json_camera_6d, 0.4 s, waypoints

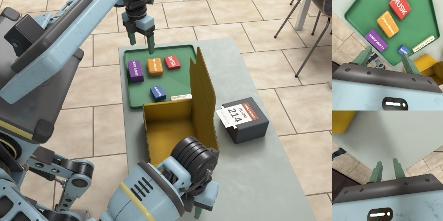R 56 239 853, 1 68 73, 93 27 -26, 30. L -85 -230 1266, 9 70 70, 74 43 -52, 83. Base. Camera 916, 0 -69 -73
{"right": {"position": [0.056, 0.239, 0.853], "rotation": [0.373, -0.680, 0.631, 0.928, 0.266, -0.262], "gripper": 0.030}, "left": {"position": [-0.085, -0.230, 1.266], "rotation": [0.672, -0.563, 0.481, 0.735, 0.432, -0.522], "gripper": 0.083}, "base": [0.000, 0.000, 0.000]}

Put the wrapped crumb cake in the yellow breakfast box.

{"right": {"position": [0.056, 0.239, 0.853], "rotation": [0.375, -0.681, 0.630, 0.927, 0.265, -0.265], "gripper": 0.030}, "left": {"position": [-0.062, -0.218, 1.296], "rotation": [0.321, -0.694, 0.644, 0.946, 0.202, -0.254], "gripper": 0.075}, "base": [0.000, 0.000, 0.000]}
